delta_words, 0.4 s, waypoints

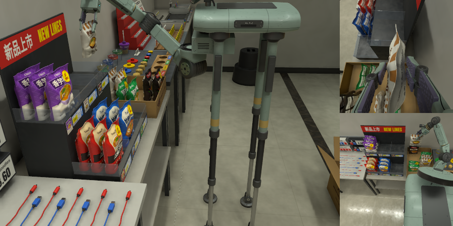R -404 338 1578, -10 81 -57, -99 -4 13, 41. Base. Camera 1568, -1 46 89, 100 3 0

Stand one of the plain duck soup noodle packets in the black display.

R right 5 up 33 near 148 tipleft 2 close 3 B500500500
